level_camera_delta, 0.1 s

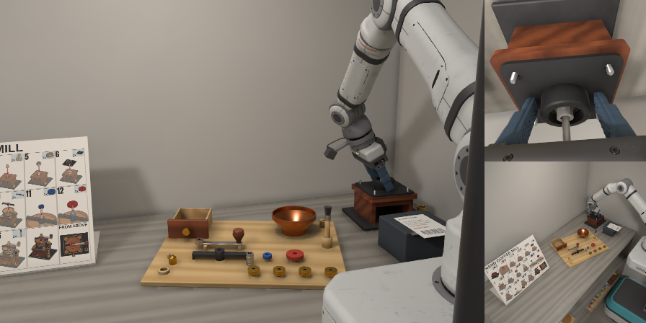R 357 384 1193, 46 88 10, -19 -2 98, 66. Base. Camera 488, -1 26 97, 100 3 0

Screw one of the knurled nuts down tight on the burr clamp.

R500499500500500500505 B500500500
